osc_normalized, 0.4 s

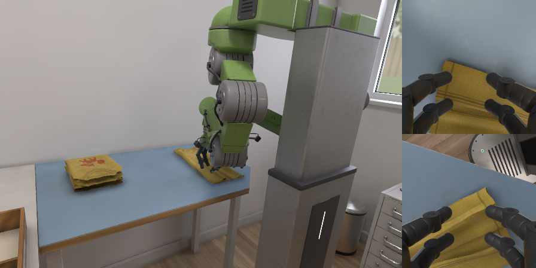R 287 -63 859, 1 7 -100, -90 44 3, 38, tips 18 -27 146, 18 27 147, -18 27 147, -18 -27 147. L 292 82 863, 0 -8 -100, 97 23 -1, 39, tips 18 27 147, 18 -28 147, -18 -27 147, -18 28 147. Base. Camera -511 676 1282, 80 -54 -27, -54 -84 7

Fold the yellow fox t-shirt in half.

[-0.058, 0.025, -0.010, 0.012, -0.039, 0.407, 0.40, 0.000, 0.000, 0.000, 0.000, 0.000, 0.000, 0.000, 0.000, 0.000, 0.000, 0.000, 0.000, -0.072, -0.036, -0.026, -0.006, -0.010, -0.196, 0.39, 0.000, 0.000, 0.000, 0.000, 0.000, 0.000, 0.000, 0.000, 0.000, 0.000, 0.000, 0.000, 0.000, 0.000, 0.000]
